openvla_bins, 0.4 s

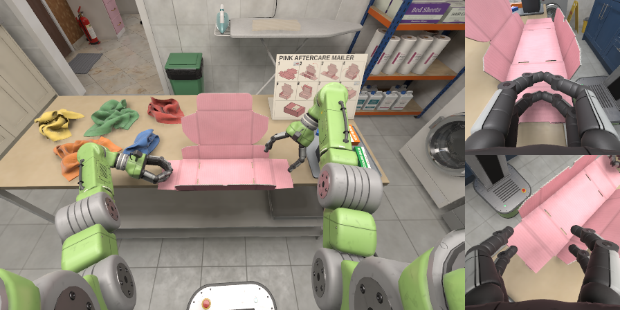R 176 9 724, -47 71 52, -73 -64 22, 92, tips 19 -54 147, 18 54 147, -18 54 146, -18 -54 147. L -248 68 768, 89 26 39, -1 84 -55, 0, tips 18 6 142, 18 -3 143, -18 -5 143, -18 5 142. Base. Head -3 52. Camera 1507, 0 -62 -79

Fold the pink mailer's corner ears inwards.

137 137 140 100 136 179 185 128 128 128 128 128 128 128 128 128 128 128 128 131 123 135 113 126 124 5 128 145 137 128 104 143 128 106 142 128 151 142 128 128 128 128 128
